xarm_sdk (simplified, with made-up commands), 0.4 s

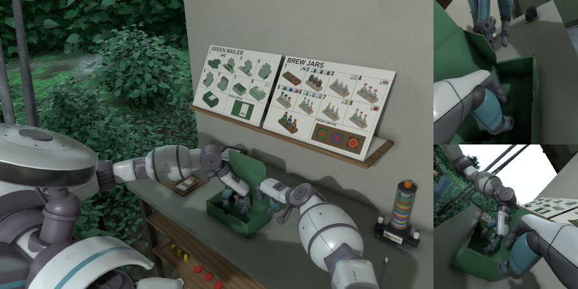R 791 -111 130, 28 42 -86, 24 84 49, 24, tips 21 27 153, 22 88 155, 9 55 93. L 801 37 27, -5 10 -99, -48 87 11, 24, tips 21 -27 153, 22 -87 154, 8 -55 93. Camera -79 -652 918, 67 58 -46, 63 -77 -7
right.set_servo_cartesian([790.9, -111.0, 129.6, 150.6, 7.8, 159.6])
right.set_gripper_position(174)
right.move_thumb(21.1, 26.5, 152.9)
right.move_index(22.2, 87.9, 154.6)
right.move_middle(9.0, 54.8, 92.5)
left.set_servo_cartesian([801.4, 36.8, 26.6, 173.7, 0.2, -150.9])
left.set_gripper_position(168)
left.move_thumb(21.3, -27.0, 152.9)
left.move_index(22.3, -87.3, 154.4)
left.move_middle(8.1, -54.7, 92.7)

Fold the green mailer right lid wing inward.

right.set_servo_cartesian([756.8, -98.5, 132.6, 150.7, 7.7, 159.8])
right.set_gripper_position(182)
right.move_thumb(21.2, 26.5, 152.9)
right.move_index(21.3, 91.3, 154.5)
right.move_middle(9.0, 54.8, 92.6)
left.set_servo_cartesian([801.6, 40.6, 12.5, 171.9, 0.4, -150.9])
left.set_gripper_position(196)
left.move_thumb(21.5, -27.6, 153.1)
left.move_index(21.3, -94.3, 155.4)
left.move_middle(8.9, -53.9, 92.8)
